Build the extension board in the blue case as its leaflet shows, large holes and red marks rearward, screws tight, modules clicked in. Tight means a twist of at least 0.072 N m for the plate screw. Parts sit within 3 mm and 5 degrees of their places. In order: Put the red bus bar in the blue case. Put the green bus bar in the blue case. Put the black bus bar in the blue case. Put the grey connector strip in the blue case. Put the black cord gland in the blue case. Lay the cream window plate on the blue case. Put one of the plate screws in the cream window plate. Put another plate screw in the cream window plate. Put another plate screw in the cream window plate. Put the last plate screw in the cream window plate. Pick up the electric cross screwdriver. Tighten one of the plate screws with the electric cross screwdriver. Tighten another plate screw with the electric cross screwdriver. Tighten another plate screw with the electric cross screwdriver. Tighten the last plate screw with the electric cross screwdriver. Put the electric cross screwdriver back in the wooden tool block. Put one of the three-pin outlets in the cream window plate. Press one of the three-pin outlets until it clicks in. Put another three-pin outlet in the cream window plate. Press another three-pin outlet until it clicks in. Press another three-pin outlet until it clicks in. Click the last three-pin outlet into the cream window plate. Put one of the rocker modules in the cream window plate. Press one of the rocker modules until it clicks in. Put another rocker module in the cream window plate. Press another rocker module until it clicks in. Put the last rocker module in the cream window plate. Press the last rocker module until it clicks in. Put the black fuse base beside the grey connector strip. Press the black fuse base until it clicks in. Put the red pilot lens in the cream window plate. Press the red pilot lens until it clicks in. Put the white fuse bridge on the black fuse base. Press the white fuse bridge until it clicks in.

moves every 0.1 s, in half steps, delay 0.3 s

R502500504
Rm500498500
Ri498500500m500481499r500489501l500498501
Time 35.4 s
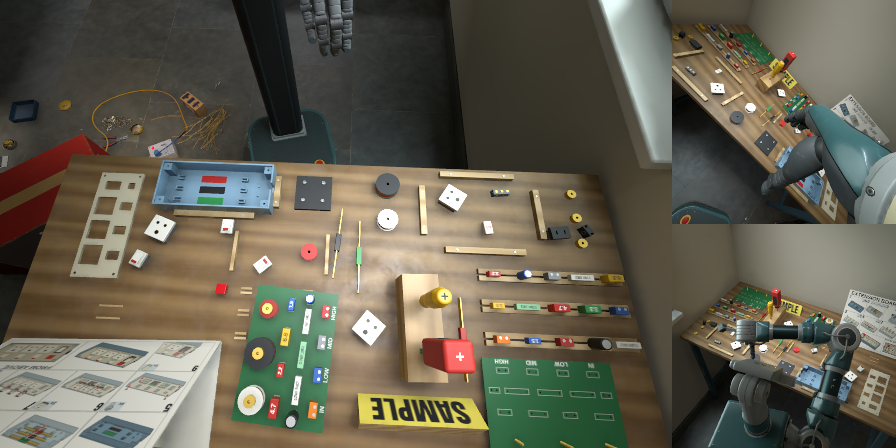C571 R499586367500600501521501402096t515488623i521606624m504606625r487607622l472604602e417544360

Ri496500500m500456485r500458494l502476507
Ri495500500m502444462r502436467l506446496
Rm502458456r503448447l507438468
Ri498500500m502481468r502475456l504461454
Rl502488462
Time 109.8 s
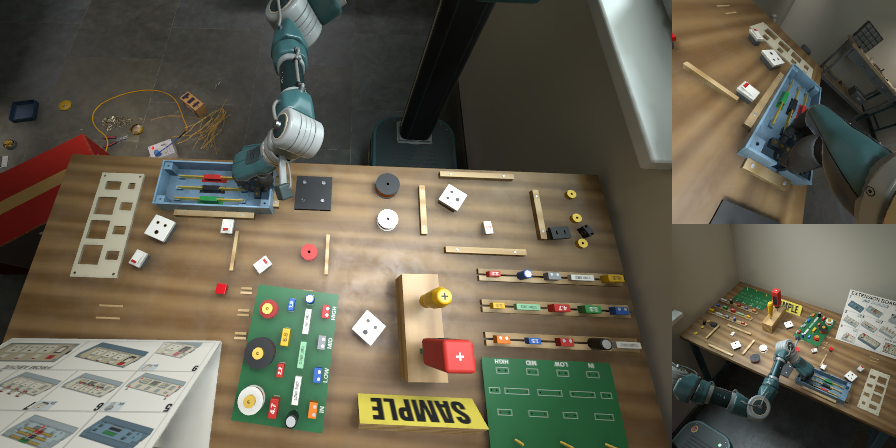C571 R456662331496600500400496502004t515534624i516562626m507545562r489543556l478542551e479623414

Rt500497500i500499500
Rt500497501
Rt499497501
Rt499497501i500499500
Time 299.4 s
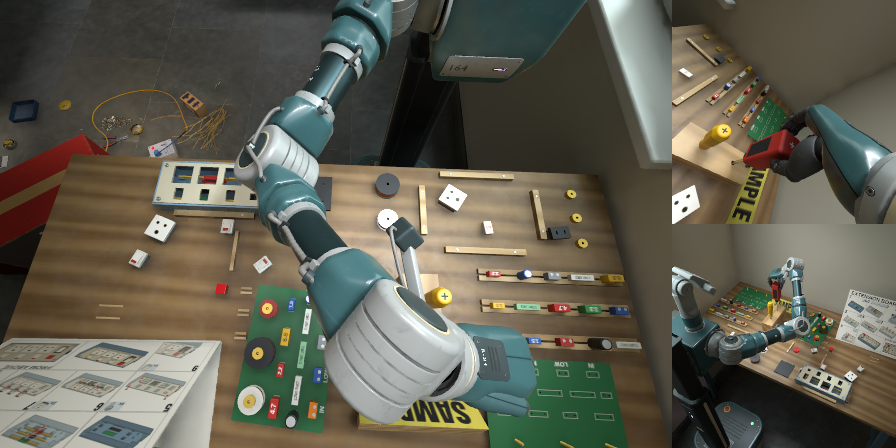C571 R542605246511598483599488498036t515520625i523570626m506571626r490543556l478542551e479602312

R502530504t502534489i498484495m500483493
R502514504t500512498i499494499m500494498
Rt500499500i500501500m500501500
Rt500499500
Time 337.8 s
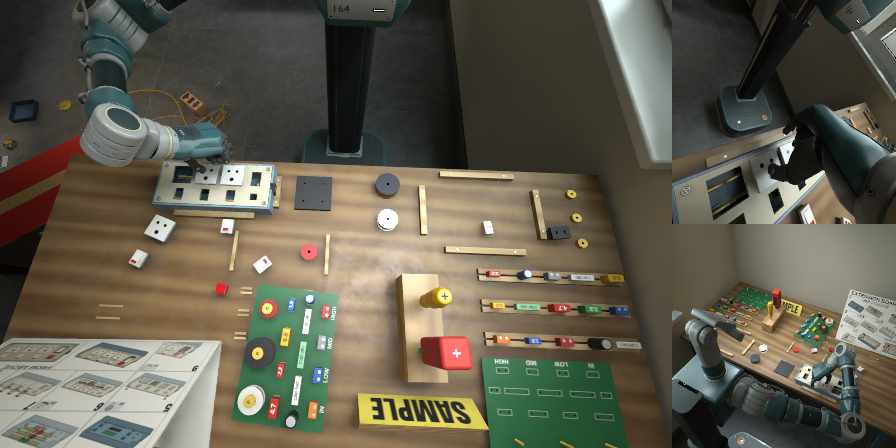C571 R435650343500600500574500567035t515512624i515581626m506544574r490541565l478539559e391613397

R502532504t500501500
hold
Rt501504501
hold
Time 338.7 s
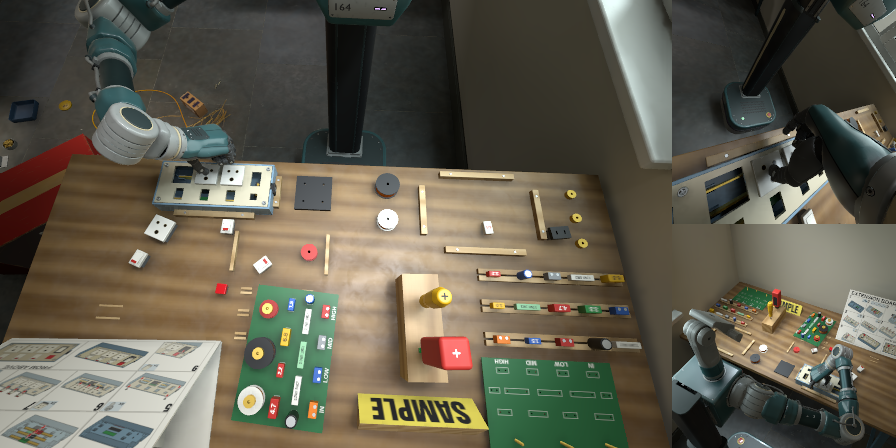C571 R435652344497600496574505567036t514511624i515581626m506544574r490541565l478539559e391613399

R498494496508510494500t503504501
R497494495504522495500
R493494495503536496500t503501500
R489496492501544497500t501499499
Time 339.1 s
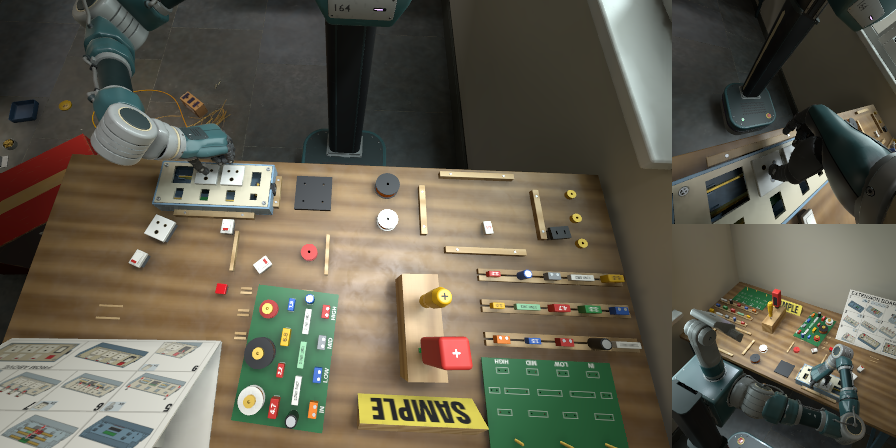C571 R434652343499600499575502566033t514514625i515581626m506544574r490541565l478539559e390612398

R487498489500548500500t499498499
R489498488500548500500t498497499
R489498488500548500500t499498500
R489498488500548500500
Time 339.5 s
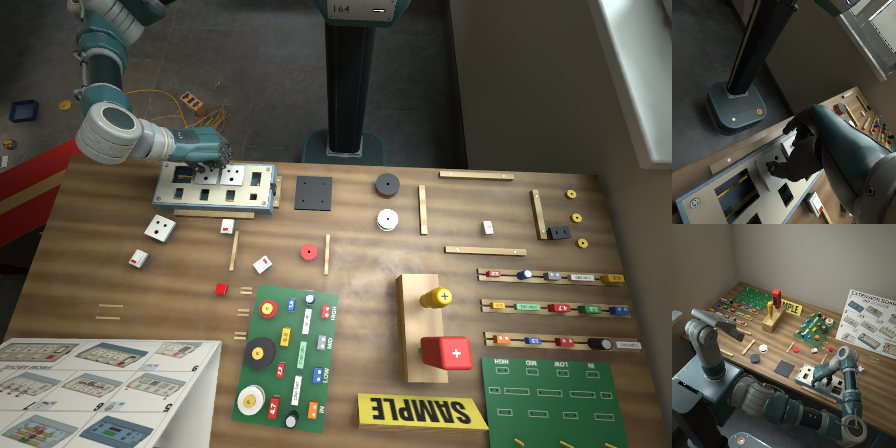C571 R432651341500600500591500541033t516515625i515581626m506544574r490541565l478539559e388609404

R487498489498546501500
R488500490498540501500
R495510494498526501500
R499518498500512500500t500503500i500497500
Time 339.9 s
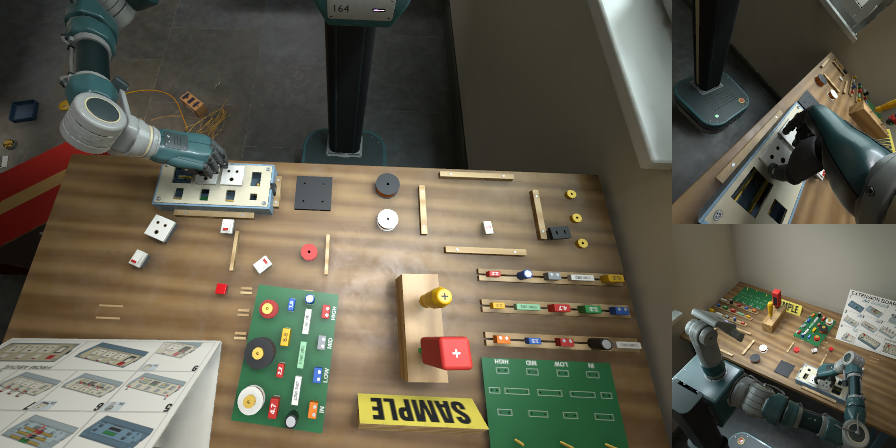C571 R430651339500600501599500512035t515513625i515581626m506544574r490541565l478539559e386603410

R500516500500504500500t500505500i500495500
hold
Rt500504500i500495500
Rt500504500i500495500
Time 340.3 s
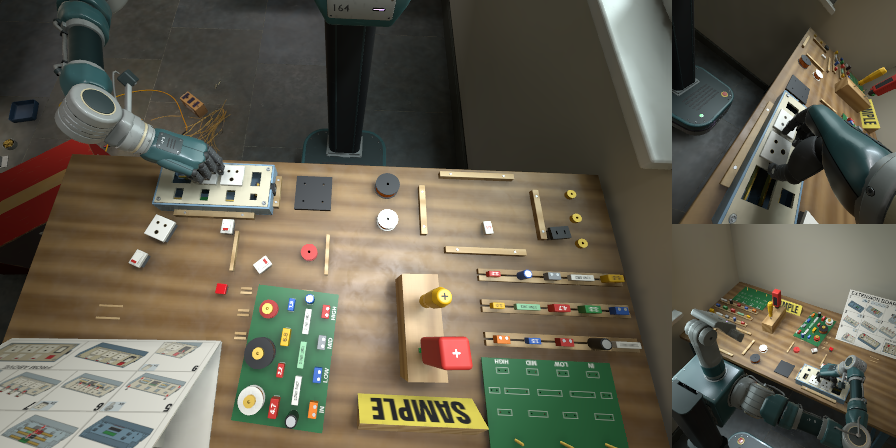C571 R429652338501600501600500495032t515515625i515580626m506544574r490541565l478539559e385601413

Rt500504500
Rt500504500
Rt500504500
Rt500504500
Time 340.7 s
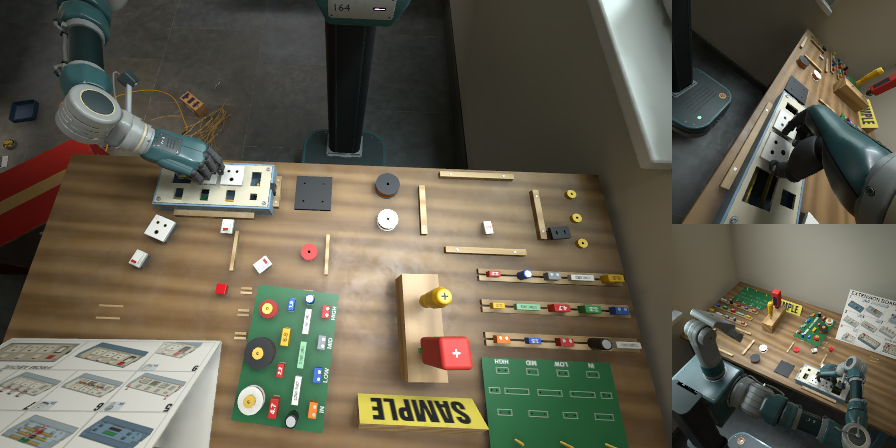C571 R429652338501600501600499495027t515520625i515579626m506544574r490541565l478539559e385601413

Rt500504500i499500500
Rt500505500
Rt500503499i500496500
Rt500507498i500490499m500500498r500500498l501500498
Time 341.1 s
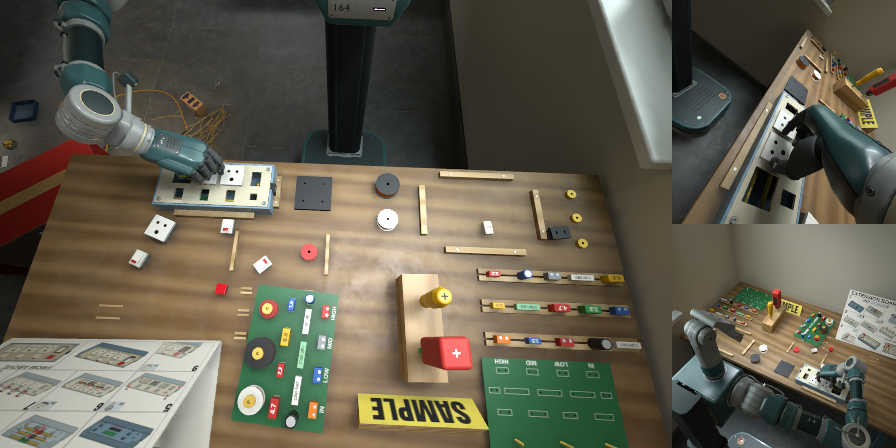C571 R429652338502600501600499495024t515523625i515580626m506544574r490541565l478539559e385601413

Rt501510497i501486498m500500497r500500497
Rm500500497l501501497
Ri501487499m500500497r500500497
Rt500510498m500500497r500500497l501500498
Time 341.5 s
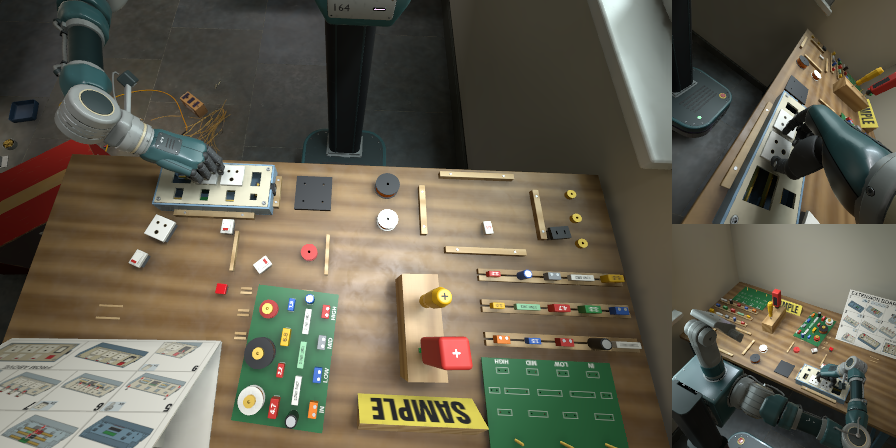C571 R429652338501600501600499495023t515524624i515580625m506544572r490541564l479539558e385601413

Rm500500497l500500498
Rm500500497r500500497l500500498
Rm500500497l500500498
Rm500500497r500501497l500501498
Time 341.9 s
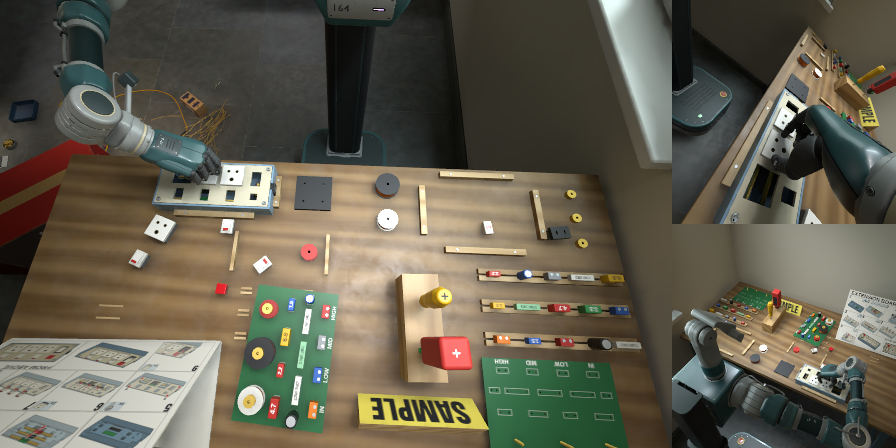C571 R428652337500600500600500495018t516526624i516573625m506544568r490541561l479540555e385601413

hold
Rm500501497r500501498l500501498
R503510501
R503500501
R503490501r500501499l500501499
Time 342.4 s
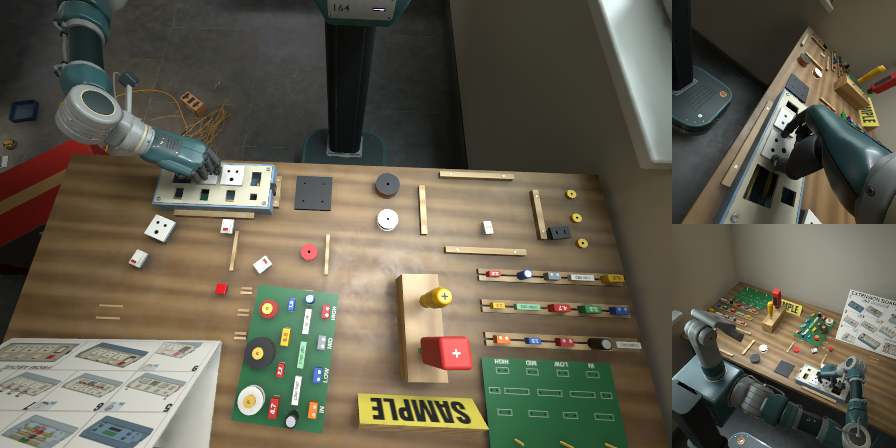C571 R428652337500600500600500495018t516526624i516572625m507544565r490541557l478541553e385601413

hold
R505490502
Rt500507499i500494499r499501500
Rt500506499i500494499
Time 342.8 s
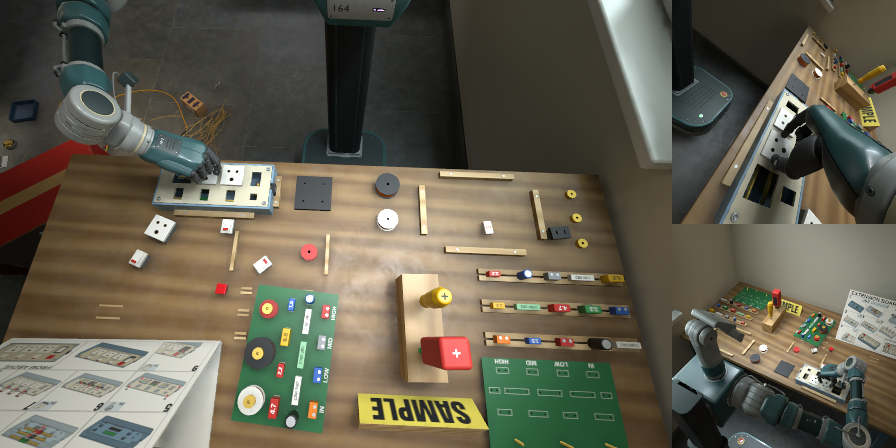C571 R428651337500600501600500495009t516532623i516569624m507545563r490542556l478542551e385601412

Rt499496502i499500501m500499512r500498510l501497509
Rt499496503i499501502
Rt499497502i499501501
Rt500502501i500497501
